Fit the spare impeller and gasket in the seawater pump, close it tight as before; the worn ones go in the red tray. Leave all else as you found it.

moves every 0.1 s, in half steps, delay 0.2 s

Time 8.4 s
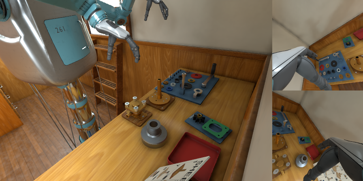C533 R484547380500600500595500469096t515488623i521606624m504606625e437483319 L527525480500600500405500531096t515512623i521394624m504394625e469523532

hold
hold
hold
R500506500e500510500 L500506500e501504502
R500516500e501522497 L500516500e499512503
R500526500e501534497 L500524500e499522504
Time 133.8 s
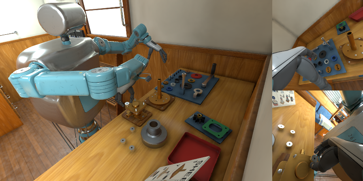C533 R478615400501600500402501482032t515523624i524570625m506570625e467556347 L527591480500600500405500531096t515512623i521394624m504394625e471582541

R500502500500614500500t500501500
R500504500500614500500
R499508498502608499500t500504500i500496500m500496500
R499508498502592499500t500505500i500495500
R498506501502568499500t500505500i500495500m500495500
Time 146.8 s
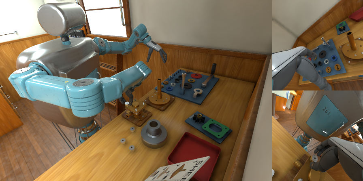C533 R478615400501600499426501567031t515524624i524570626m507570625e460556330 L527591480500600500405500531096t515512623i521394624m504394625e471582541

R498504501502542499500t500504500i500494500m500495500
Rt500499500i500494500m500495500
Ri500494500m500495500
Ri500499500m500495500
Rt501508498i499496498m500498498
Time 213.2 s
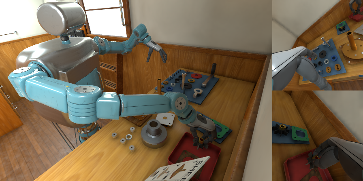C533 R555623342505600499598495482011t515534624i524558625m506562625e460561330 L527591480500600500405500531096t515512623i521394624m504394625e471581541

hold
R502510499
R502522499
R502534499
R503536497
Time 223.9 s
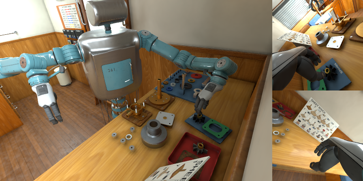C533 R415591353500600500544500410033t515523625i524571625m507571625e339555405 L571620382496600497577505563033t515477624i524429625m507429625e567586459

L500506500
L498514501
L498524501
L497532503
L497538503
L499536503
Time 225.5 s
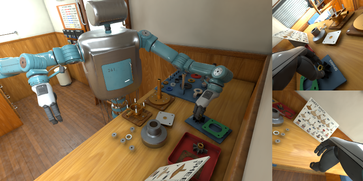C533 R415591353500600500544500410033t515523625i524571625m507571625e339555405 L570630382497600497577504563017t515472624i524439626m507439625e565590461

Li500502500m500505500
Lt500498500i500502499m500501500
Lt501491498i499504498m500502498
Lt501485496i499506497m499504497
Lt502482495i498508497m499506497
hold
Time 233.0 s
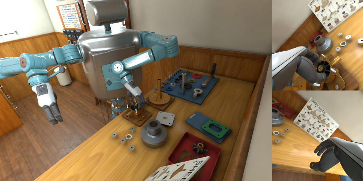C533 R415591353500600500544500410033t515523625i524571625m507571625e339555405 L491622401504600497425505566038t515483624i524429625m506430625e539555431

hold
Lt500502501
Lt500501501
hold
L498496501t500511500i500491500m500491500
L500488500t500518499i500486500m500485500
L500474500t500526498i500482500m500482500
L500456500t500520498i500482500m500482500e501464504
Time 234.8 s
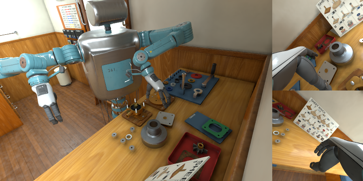C533 R415591353500600500544500410033t515523625i524571625m507571625e339555406 L523609388502600498430503572096t515512623i524394624m506394625e564544450

L606520459501508502500
L605524460500508500500
L603530460500508500500
L603534460500506500500e510520511
L601536461500506500500
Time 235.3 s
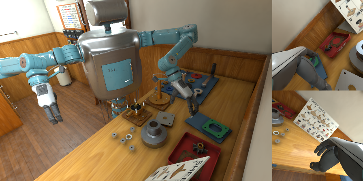C533 R415591353500600500544500410033t515523625i524571625m507571625e339555406 L549614378501600499435501576096t515512623i524394624m506394625e571549458

L599540462500508500500
L589540465500506500500
L576536469500504500500
L552526478500504500500
L527514486
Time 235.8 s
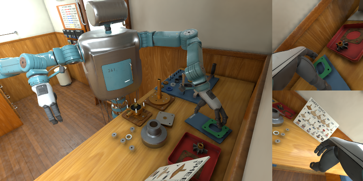C533 R415591353500600500544500410033t515523625i524571625m507571625e339555405 L576623368500600500440500580096t515512623i524394624m506394625e572556458

L511506494
hold
hold
hold
hold
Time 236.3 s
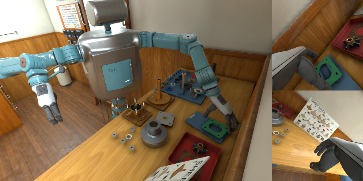C533 R415591353500600500544500410033t515523625i524571625m507571625e339555405 L583627365500600500441500581096t515512623i524394624m506394625e571560456

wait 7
L500506500
L499516503
L499528503501500497500
L501534504501500496500e494508496
L501530502
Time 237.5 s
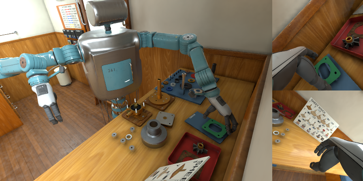C533 R415591353500600500544500410033t515523625i524571625m507571625e339555405 L583630366501600501441500581096t515512623i524394624m506394625e570562456

L501520504501500497500
L501512502
hold
hold
hold
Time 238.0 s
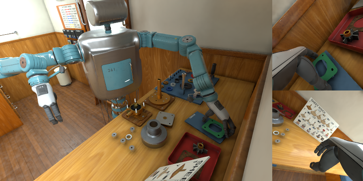C533 R415591353500600500544500410033t515523625i524571625m507571625e339555406 L583635366503600501441501581096t515512623i524394624m506394625e569563455

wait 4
Lt500490502i500503501m500503500
Lt500485502i500508501m500509500
Lt500485501i500511501m500512500
L500502500t500494500i500512500m500512500
Lt500496501i500500501m500500501
Lt500492501i499501501m500501500
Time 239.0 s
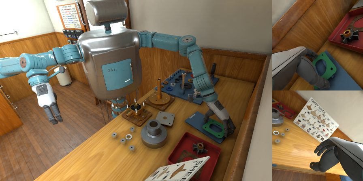C533 R415591353500600500544500410033t515523625i524571625m507571625e339555406 L584635366503600501441501581085t515502624i524402625m506401625e569563455

Lt500490501m500501500
Lt500492501i499504501m500503500
L500500500i500504501m500504500
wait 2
L500496500
L500490500
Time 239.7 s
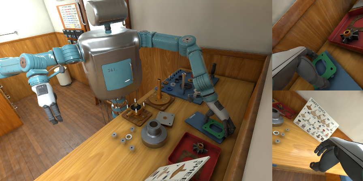C533 R415591353500600500544500410033t515523625i524571625m507571625e339555406 L583635366503600501441501581086t515501624i524400625m506400625e569563455

L500482500
L496474501
L477466508500498500500
L453462518500496500500
L429458527500494500500
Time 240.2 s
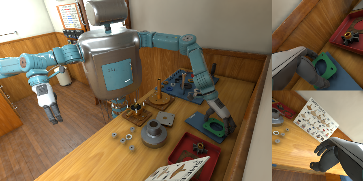C533 R415591353500600500544500410033t515523625i524571625m507571625e339555406 L583631366503600501441501581086t515501624i524400626m506400625e571560456

L414458532500494500500e505462509
L408458534501494502500
L404462535503494501500
L402466536502494499500
L400468535500494500500
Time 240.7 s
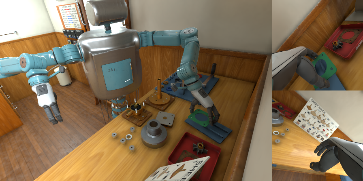C533 R415591353500600500544500410033t515523625i524571625m507571625e339555406 L564621373503600500437501578086t515501624i524400626m506400625e572553459

L400472536501492502500e479476476
L400476536503492501500e472478467
L399480537503494501500e466480463
L399482537503494501500
L399488537502494499500
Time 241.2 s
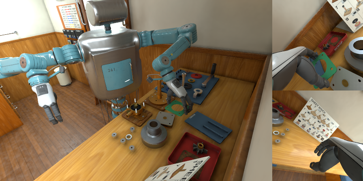C533 R415591353500600500544500410033t515523625i524571625m507571625e339555405 L538613383503600501432501573086t515501624i524400626m506400625e568547454

L399492537500494500500
L399496537500494500500
L399498537503492501500e432494449
L402506536503492501500
L410510533500494500500
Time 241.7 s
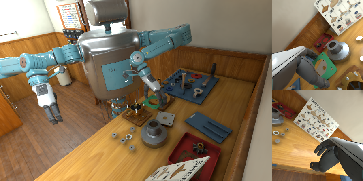C533 R415591353500600500544500410033t515523625i524571625m507571625e339555405 L511610393503600501428502570086t515501624i524400626m506400625e555545442

L431518526500496500500
L457520515
L479516507
L494508502
hold
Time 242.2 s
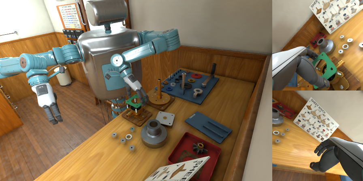C533 R415591353500600500544500410033t515523625i524571625m507571625e339555406 L490613401503600501425501566086t515501624i524400626m506400625e538548432

hold
hold
L501504502503500501500
L499508504503500503500
L499510503
L500514500
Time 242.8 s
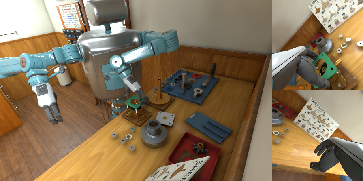C533 R415591353500600500544500410033t515523625i524571625m507571625e339555406 L490614401502600502425500566086t515501624i524400626m506400625e539549432

L500520500
L500524500
L500526500
L500526500
L501522502
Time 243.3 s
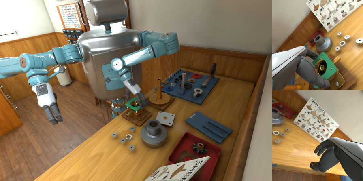C533 R415591353500600500544500410033t515523625i524571625m507571625e339555406 L490619401501600503425499566086t515501624i524400626m506400625e538552431

L500514500t500494501i500502501m500503501
L500508500t500498500i500501500m500501500
Lt500501500i500499500m500499500
Lt500501500m500499500
Lt500502500i500498500m500498500
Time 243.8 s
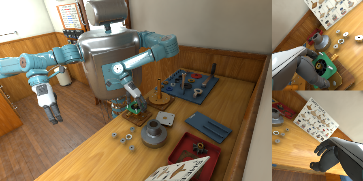C533 R415591353500600500544500410033t515523625i524571625m507571625e339555406 L490623401501600503425499566087t515502624i524399626m506400625e538554431

Lt500502500i500498500m500497500
Lt500507499i500497499m500495500
Lt500508499
hold
hold
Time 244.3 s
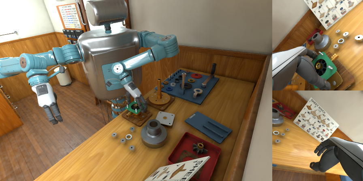C533 R415591353500600500544500410033t515523625i524571625m507571625e339555406 L490624402501600503425499566096t515508624i524397625m506395625e538554431

Li500497499
hold
hold
hold
R513498508500498500500t500497500i500503500m500503500 L500490500
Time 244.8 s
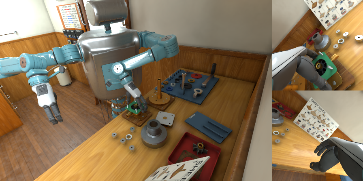C533 R415591353500600500544500410033t515523625i524571625m507571625e339555406 L490624402501600503425499566096t515512623i524394624m506394625e538554431

R530498519500496500500t500492500i500508500m500508500 L500478500e503482501
R555498536500492500500t500486500i500513500m500513500 L500462500e503472503
R576498548500488500500t500483500i500516500m500516500 L504448501e506466506
R587500557500486500500t500482500i500517500m500517500 L519442506500502500500e522462516
R592506559500486500500t500482500i500517500m500518500 L538442512500504500500
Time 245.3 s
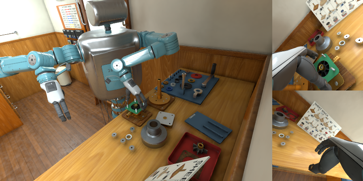C533 R426591360500600500549500413059t515510625i524584625m507584625e344551400 L490616402501600503425499566096t515512623i524394624m506394625e539549432

R593510561500486500500t501483498i500513500m500517500 L564444520500508500500
R593514561502486499500 L586448529500512500500e585438570
R592518559501484497500i500505499e588466448 L598452534500512500500e591440591
R590522560499484498500e598468452 L601454535500512500500e595464603
R590526558499486498500 L601458535500514500500e597486615
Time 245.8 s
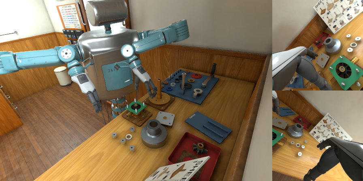C533 R451594376500600500560501420096t516488623i524604625m507606626e363541385 L508601408501600502430499572096t515512623i524394624m506394625e557536446

R590532558500486500500 L605462536500514500500e588500626
R589536556500486500500 L607468535500514500500e578518634
R587538557499486498500 L608472537498514501500e563530641
R585542555501488497500 L608476537498514501500
R580544553502488499500 L609480539500514500500
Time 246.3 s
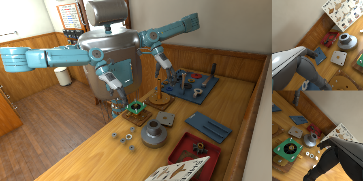C533 R472601390499600500569500428096t515488623i524605624m507606625e388538376 L533593416501600501439499580096t515512623i524394624m506394625e576536473

R565542541500490500500 L610486538500514500500
R546536529499492498500 L610490536500514500500
R524522515 L606496537500512500500
R508510506 L598500534499512498500
L574502525499510498500
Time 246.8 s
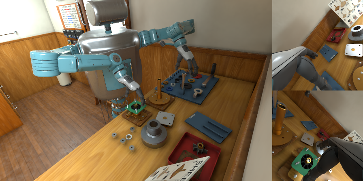C533 R490612401500600500575500434096t516488623i524606624m507606625e413544374 L562588426500600500450499587096t515512623i524394624m506394625e584548509

L550502517500506500500
R497500499 L524502509500504500500
L507500502
hold
hold
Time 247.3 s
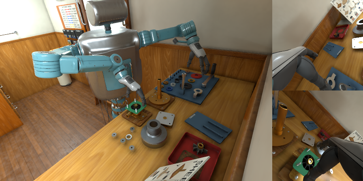C533 R490613401500600500575500434096t516488623i524606624m507606625e414545374 L577589431500600500456500590096t515512623i524394624m506394625e582554523

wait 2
R513496495500496500500
R530492490500492500500
R559492480500486500500
R585494471500480500500
R605498466500476500500
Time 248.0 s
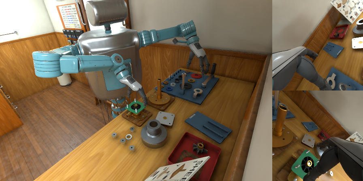C533 R493612400500600500577500436096t516488623i524606624m507606625e415544374 L577589431500600500456500590096t515512623i524394624m506394625e582554523

R608506465500474500500
R596530467499476498500
R579554471499480498500
R559568480499486498500
R540568486499490498500
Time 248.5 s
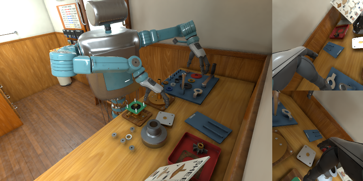C533 R520615391500600500589501455096t516488623i524606624m507606625e432550379 L577589431500600500456500590096t515512623i524394624m506394625e582554523

R521550493
R508526497
hold
hold
hold
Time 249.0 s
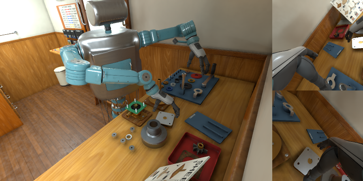C533 R528627388500600500592500461096t516488623i524606624m507606625e437558381 L577589431500600500456500590096t515512623i524394624m506394625e582554523

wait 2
R500508500
R500518500499500498500
R498530501497500497500
R498536501497500497500
R498534501497500497500
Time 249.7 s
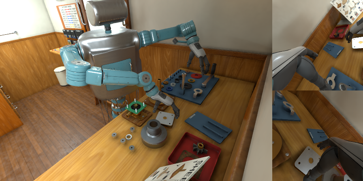C533 R528630388501600500592499461096t516488623i524606624m507606625e437560380 L577589431500600500456500590096t515512623i524394624m506394625e582554523

R498522501
R499512503
hold
hold
hold
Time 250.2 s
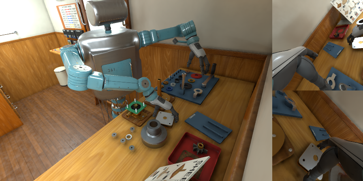C533 R527636388503600498592497461096t516488623i524606624m507606625e437564381 L577589431500600500456500590096t515512623i524394624m506394625e582554523

hold
R500502500t500508502i500497501m499497500
Rt500510502i500495501m499495500
Ri500495501
Rt499505500i500497500m500495500
Rt499499500i500504499m500495500
Rt500499500m500495500
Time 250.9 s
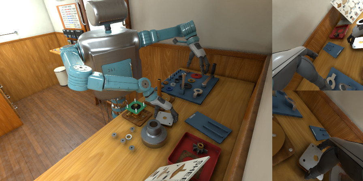C533 R527636388503600498592496461090t515495624i524599626m506601625e437564381 L577589431500600500456500590096t515512623i524394624m506394625e582554523

Rm500495500
Rt500504501i500501500m500499500
Rt500512502i500496501m500496500
Rt500519502i500492502m500493500
Rt500519502i500492502m500490500
Rt500518501m500488500
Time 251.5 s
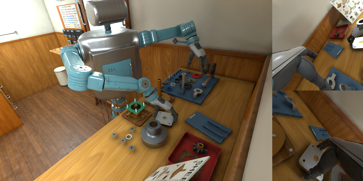C533 R527636388503600498592497461089t515496625i524602626m506598625e437564381 L577589431500600500456500590096t515512623i524394624m506394625e582554523

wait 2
R499496498
R500490500
R500480500
R500470500
R496464501
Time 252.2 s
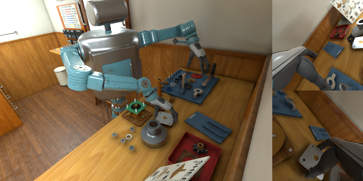C533 R527636388503600498592497461085t516499625i524600626m506598625e437564381 L577589431500600500456500590096t515512623i524394624m506394625e582554523

R491454503500502500500
R477438508500506500500
R462424513500510500500e468444488
R443424520500514500500e457438487
R428434525500516500500t499516501e451448487
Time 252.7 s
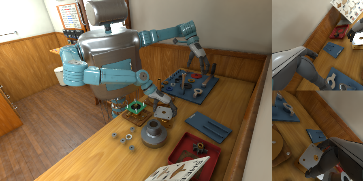C533 R525625389503600497591496459085t516499625i524600626m506598625e434556379 L577589431500600500456500590096t515512623i524394624m506394625e582554523

R413456530500520500500
R402480534501524502500
R402496534501524502500
R407508532501522502500
R432518523501516502500
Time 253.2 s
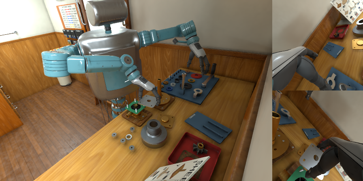C533 R502610397503600497582496443085t515498625i524599626m506598625e418545375 L577589431500600500456500590096t515512623i524394624m506394625e582554523

R460522514501510502500
R483518506
R494512502
hold
hold
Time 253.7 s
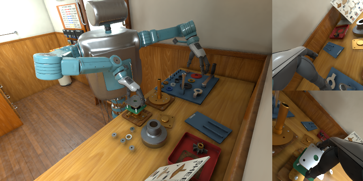C533 R490614401502600497576496435085t515498625i524599626m506598625e415547374 L577589431500600500456500590096t515512623i524394624m506394625e582554523

hold
R501502504502500499500
R500506506503500497500
R499510504
R498516501
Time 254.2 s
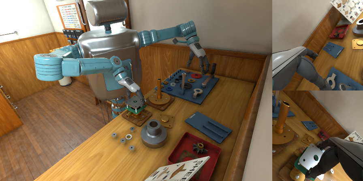C533 R490615402502600498576497435085t515498625i524599626m506598625e415547374 L577589431500600500456500590096t515512623i524394624m506394625e582554523

R500524500
R500528500
R498528501
R500526500t500512501i499494501m500494500
Rt500503501i500497501m500501500
